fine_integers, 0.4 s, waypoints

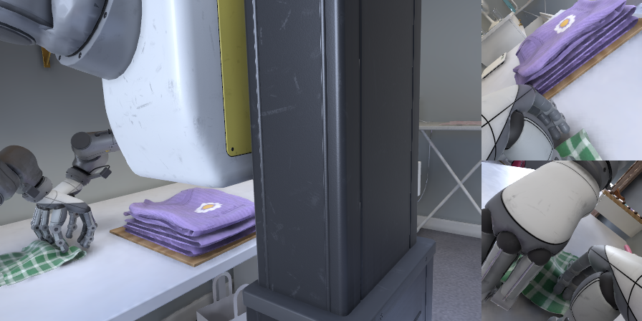R 685 13 224, 0 6 -100, 2 100 6, 31, tips 15 27 134, 25 74 135, 7 75 135, -11 75 131. L 587 15 223, 0 3 -100, 1 100 3, 31, tips 15 -27 134, 25 -74 135, 6 -74 135, -12 -75 131. Base. Camera -276 350 539, 66 -73 -16, -75 -66 -5
68451,1306,22392,-292,-31381,-866,3113,1471,2698,13390,2487,7397,13529,683,7464,13536,-1129,7482,13110,58739,1508,22321,215,31403,539,3127,1473,-2702,13371,2459,-7448,13546,623,-7450,13486,-1158,-7514,13147,0,0,0

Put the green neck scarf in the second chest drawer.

68399,1324,21990,-298,-31399,-859,3119,1464,2775,13416,2492,7414,13533,681,7471,13533,-1134,7555,13114,58686,1510,21895,210,31394,524,3145,1459,-2673,13375,2438,-7430,13479,622,-7495,13488,-1162,-7539,13151,-23,14,3
